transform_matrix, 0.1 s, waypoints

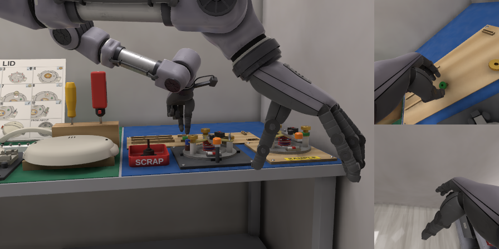R 622 -8 113, 0 0 -100, 100 0 0, 96, tips 15 -12 123, 26 105 124, 5 106 125, -16 106 122, -40 102 103. L 269 587 41, 0 0 -100, 45 -89 0, 31, tips 15 -24 124, 23 -70 125, 5 -69 125, -11 -40 66, -27 -38 59. Base. Camera 627 -523 253, -30 94 -17, 95 30 -1
right matrix: 0.000 1.000 0.000 0.622 1.000 0.000 0.000 -0.008 0.000 0.000 -1.000 0.113; gripper: 0.096; thumb: 0.015 -0.012 0.123; index: 0.026 0.105 0.124; middle: 0.005 0.106 0.125; ring: -0.016 0.106 0.122; little: -0.040 0.102 0.103
left matrix: 0.895 0.447 0.000 0.269 0.447 -0.895 0.001 0.587 0.000 -0.001 -1.000 0.041; gripper: 0.031; thumb: 0.015 -0.024 0.124; index: 0.023 -0.070 0.125; middle: 0.005 -0.069 0.125; ring: -0.011 -0.040 0.066; little: -0.027 -0.038 0.059
base: 0.000 0.000 0.000

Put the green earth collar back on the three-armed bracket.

left matrix: 0.899 0.438 0.002 0.267 0.438 -0.899 -0.001 0.587 0.001 0.002 -1.000 0.017; gripper: 0.030; thumb: 0.016 -0.024 0.124; index: 0.022 -0.070 0.125
base: 0.000 0.000 -0.001
